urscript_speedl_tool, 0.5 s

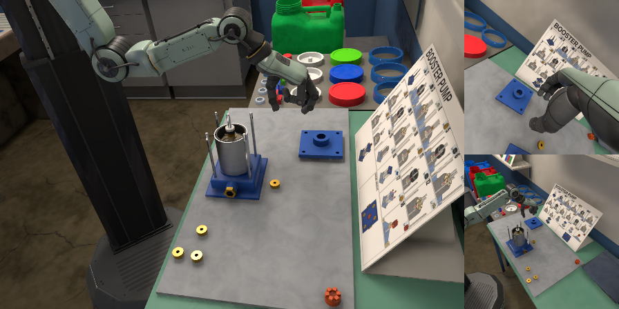R 87 555 902, -1 100 0, 98 1 -20, 58, tips 20 17 149, 31 93 150, 8 94 150, -13 49 79. Base. Camera 1548, -8 61 79, 99 13 0

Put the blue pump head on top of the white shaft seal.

speedl(in_tool([0.083, 0.124, 0.134, 0.01, -0.01, -0.02]), a=5)
rq_move(135)
set_thumb([0.000, 0.000, 0.001])
set_index([0.000, 0.002, 0.000])
set_middle([0.000, 0.000, -0.001])
set_ring([0.001, 0.001, 0.002])
set_base([0.000, 0.000, 0.000])
